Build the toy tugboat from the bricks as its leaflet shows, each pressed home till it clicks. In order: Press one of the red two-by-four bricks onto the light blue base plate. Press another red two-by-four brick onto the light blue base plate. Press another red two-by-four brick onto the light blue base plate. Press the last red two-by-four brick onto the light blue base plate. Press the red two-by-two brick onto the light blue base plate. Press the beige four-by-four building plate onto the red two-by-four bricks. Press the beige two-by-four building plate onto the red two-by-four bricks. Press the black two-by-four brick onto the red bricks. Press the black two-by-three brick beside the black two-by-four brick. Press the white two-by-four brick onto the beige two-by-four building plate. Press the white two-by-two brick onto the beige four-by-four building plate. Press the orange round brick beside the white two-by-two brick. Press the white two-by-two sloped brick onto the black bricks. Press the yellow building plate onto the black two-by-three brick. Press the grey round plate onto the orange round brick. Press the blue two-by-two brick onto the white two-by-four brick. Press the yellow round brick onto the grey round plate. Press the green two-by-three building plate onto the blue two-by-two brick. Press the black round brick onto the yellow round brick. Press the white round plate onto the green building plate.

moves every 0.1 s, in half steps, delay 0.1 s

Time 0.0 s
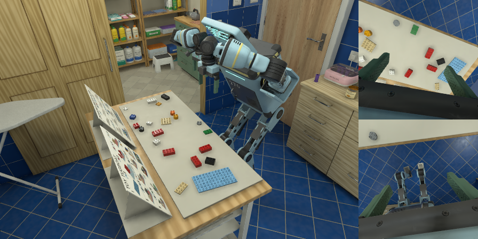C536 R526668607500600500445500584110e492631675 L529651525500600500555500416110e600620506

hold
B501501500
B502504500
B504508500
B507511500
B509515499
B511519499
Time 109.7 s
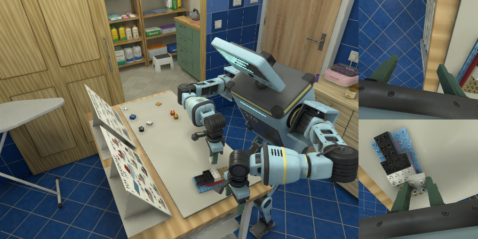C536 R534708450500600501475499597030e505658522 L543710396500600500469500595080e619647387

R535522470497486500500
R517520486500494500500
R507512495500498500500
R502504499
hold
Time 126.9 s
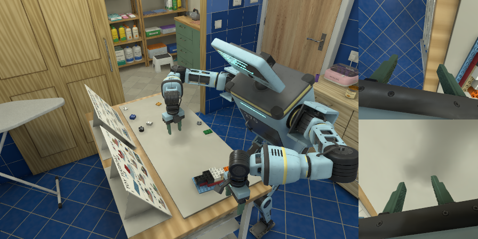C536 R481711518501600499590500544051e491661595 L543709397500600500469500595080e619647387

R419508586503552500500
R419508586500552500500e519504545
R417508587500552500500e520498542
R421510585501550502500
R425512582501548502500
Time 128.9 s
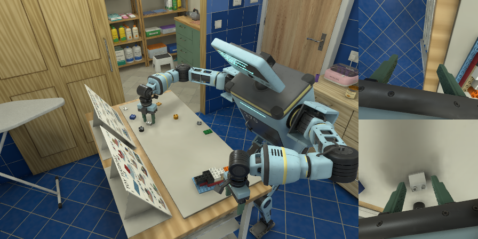C536 R442726560500600500592500460051e498668614 L543709397500600500469500595080e619647387

hold
hold
R500500500500500500460
R500500500500500500460
R500500500500500500460
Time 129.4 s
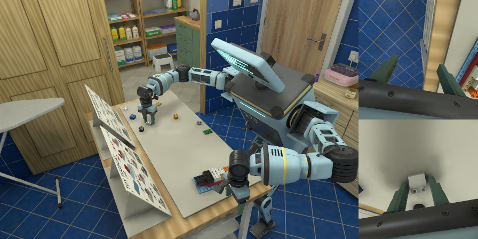C536 R442727560500600500592500460031e498668614 L543709397500600500469500595080e619647387

hold
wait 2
R502490496500498500500
R506480491500496500500
R518472473500486500500
R531468454500474500500
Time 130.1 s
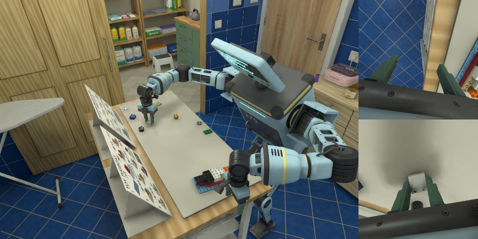C536 R443724558500600500593500462030e498668614 L543709397500600500469500595080e619647387

R544466435500464500500e489482481
R555468418499456498500
R562472407500450500500
R564478404500446500500
R566484402499446498500
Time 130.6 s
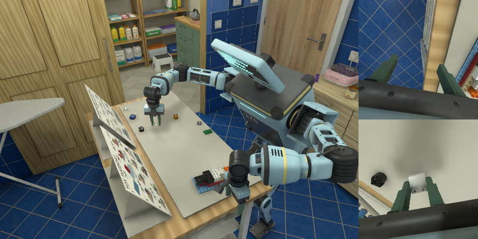C536 R457715538499600500600501501030e495664607 L543709397500600500469500595080e619647387

R566486402499446498500
R566486402500446500500e479488432
R566488402500446500500e482482425
R565488401499446498500
R563492402499446498500
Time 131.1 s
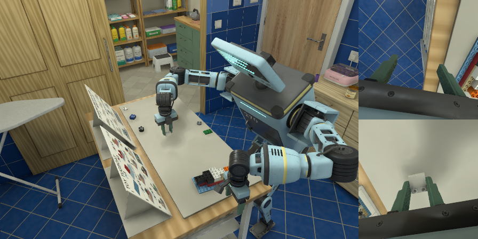C536 R477711508500600500584500554030e489661585 L543709397500600500469500595080e619646387

R563492402500446500500
R566492402500446500500
R566494402498446501500e503492407
R565496401497446500500e510492403
R565496401499446498500e518492400
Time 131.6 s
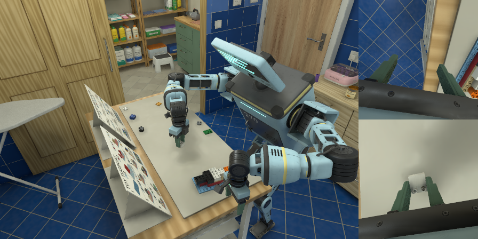C536 R495710482500600500546500589030e489659559 L543710397500600500469500595080e619647387

R566496400500446500500e525494397
R565498401498446501500
R566502402500446500500
R561498403497448500500
R560502409497450500500
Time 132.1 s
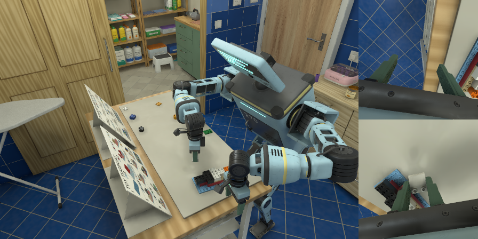C536 R513709455500600500497500600030e498659531 L543709397500600500469500595080e619647387

R551504423498458501500
R541508440500466500500
R526510460500478500500
R516508477498488501500
R508504490497494500500
